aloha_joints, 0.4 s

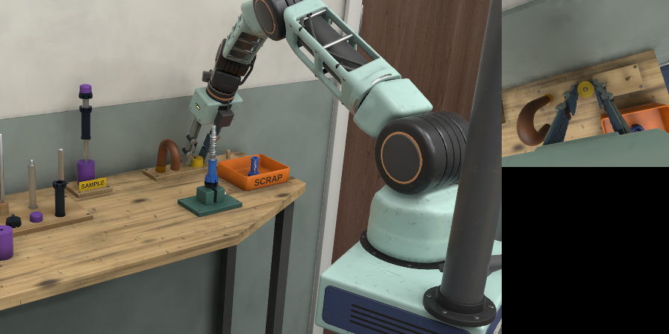R joints 21 61 -24 65 42 37 -37, 672 -390 37, 40 -15 -91, -36 -93 0, 35. Torso joints 261. Camera -251 1000 624, 46 -82 -34, -86 -51 7
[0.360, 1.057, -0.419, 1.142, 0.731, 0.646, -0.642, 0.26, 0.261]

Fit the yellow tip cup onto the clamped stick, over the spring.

[0.356, 1.040, -0.426, 1.143, 0.723, 0.662, -0.633, 0.20, 0.261]
